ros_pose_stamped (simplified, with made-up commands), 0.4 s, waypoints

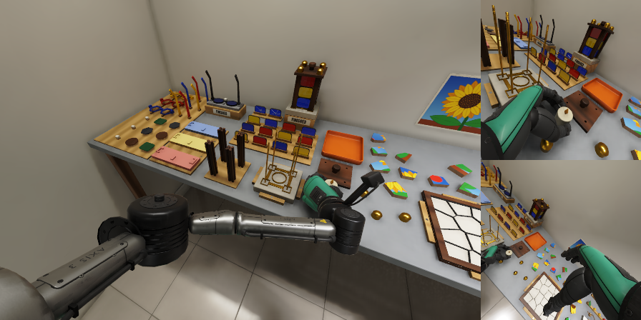R 408 -364 418, 1 0 -100, 100 -1 1, 96, tips 15 -12 123, 21 106 124, 4 106 125, -13 107 122, -28 104 102. L 546 -178 23, 59 -54 -60, -68 -73 -1, 33, tips 15 -23 125, 24 -71 126, 6 -71 126, -10 -41 66, -22 -40 59. Base. Head 9 33. Camera 162 13 461, 72 13 -68, 15 -99 -3
right_pose: {position: {x: 0.4083, y: -0.3640, z: 0.4179}, orientation: {x: 0.710, y: 0.704, z: 0.003, w: 0.002}}
right_gripper: {position: 0.0960}
right_thumb: {thumb_x: 0.0149, thumb_y: -0.0120, thumb_z: 0.1231}
right_index: {index_x: 0.0211, index_y: 0.1057, index_z: 0.1242}
right_middle: {middle_x: 0.0040, middle_y: 0.1063, middle_z: 0.1253}
right_ring: {ring_x: -0.0125, ring_y: 0.1067, ring_z: 0.1216}
right_little: {little_x: -0.0281, little_y: 0.1044, little_z: 0.1022}
left_pose: {position: {x: 0.5461, y: -0.1776, z: 0.0231}, orientation: {x: 0.832, y: -0.328, z: 0.418, w: 0.160}}
left_gripper: {position: 0.0327}
left_thumb: {thumb_x: 0.0152, thumb_y: -0.0233, thumb_z: 0.1247}
left_index: {index_x: 0.0239, index_y: -0.0711, index_z: 0.1256}
left_middle: {middle_x: 0.0063, middle_y: -0.0709, middle_z: 0.1255}
left_ring: {ring_x: -0.0095, ring_y: -0.0406, ring_z: 0.0656}
left_little: {little_x: -0.0217, little_y: -0.0396, little_z: 0.0591}
base: {forward: 0.0000, left: 0.0000, turn_left: 0.000}
head: {pan: 0.151, tilt: 0.581}

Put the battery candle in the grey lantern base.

right_pose: {position: {x: 0.4081, y: -0.3636, z: 0.4174}, orientation: {x: 0.707, y: 0.707, z: 0.000, w: 0.000}}
left_pose: {position: {x: 0.5463, y: -0.1779, z: 0.0330}, orientation: {x: 0.832, y: -0.329, z: 0.417, w: 0.157}}
left_gripper: {position: 0.0153}
left_thumb: {thumb_x: 0.0163, thumb_y: -0.0362, thumb_z: 0.1213}
left_index: {index_x: 0.0229, index_y: -0.0641, index_z: 0.1246}
left_middle: {middle_x: 0.0063, middle_y: -0.0637, middle_z: 0.1231}
left_ring: {ring_x: -0.0105, ring_y: -0.0406, ring_z: 0.0609}
left_little: {little_x: -0.0205, little_y: -0.0396, little_z: 0.0557}
base: {forward: 0.0000, left: 0.0000, turn_left: 0.001}
